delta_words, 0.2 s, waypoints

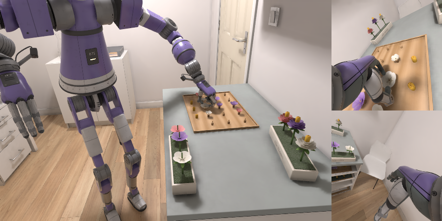R -377 269 485, 0 100 0, 61 0 -79, 96, tips 15 -12 123, 21 106 124, 4 106 125, -13 107 122. L 186 518 995, 0 100 0, -71 0 71, 22, tips 16 -20 106, 17 -71 108, 7 -43 74, -10 -40 65. Base. Camera 542, -3 47 88, 100 6 0

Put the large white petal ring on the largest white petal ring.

L up 3 close 2t500498500i500501500m500500497r500500498 B500500500
